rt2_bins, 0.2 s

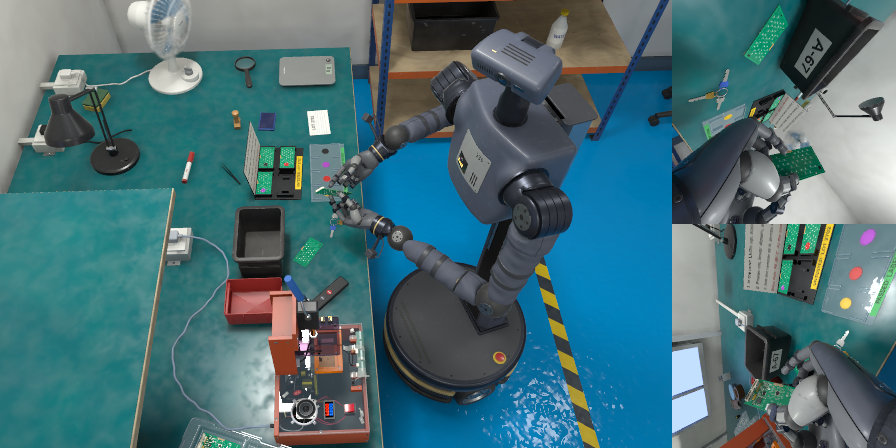R 397 -237 207, 81 59 5, 39 -48 -79, 30, tips 15 16 124, 15 78 126, 6 43 74, -10 40 66, -21 40 59. L 416 -191 192, 40 -69 60, -40 45 80, 19, tips 15 -24 124, 15 -70 125, 7 -45 63, -10 -43 55, -22 -42 51. Base. Camera 758 838 1542, -19 -56 -81, -95 32 0

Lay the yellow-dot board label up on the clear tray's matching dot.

0 131 136 126 126 133 133 174 128 128 128 128 128 128 128 128 128 128 128 128 128 128 128 128 128 128 128 128 128 245 128 128 128 128 128 128 128 128 128 128 128 128 128 128 128 128 128 128
